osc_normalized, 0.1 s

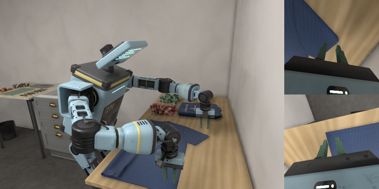R 536 -343 888, 1 0 -100, -100 0 -1, 26. L 667 166 894, 2 0 -100, 100 1 2, 30. Base. Camera 654 -949 1448, -33 90 -29, 94 33 -5

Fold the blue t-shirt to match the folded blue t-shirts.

[0.000, 0.000, 0.000, 0.000, 0.000, 0.000, 0.53, 0.000, 0.000, 0.000, 0.000, 0.000, 0.000, 0.46, 0.000, 0.000, 0.000]
